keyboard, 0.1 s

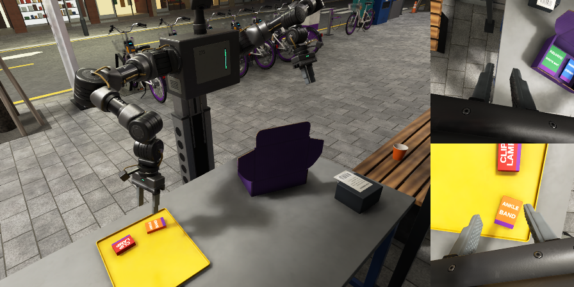R -273 628 694, -16 96 -22, -82 0 57, 62. L 407 391 1208, 27 88 -38, -82 0 -57, 25. Base. Camera 747, -3 50 87, 100 7 0

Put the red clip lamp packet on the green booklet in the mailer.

R> a20 f7 s16 e3
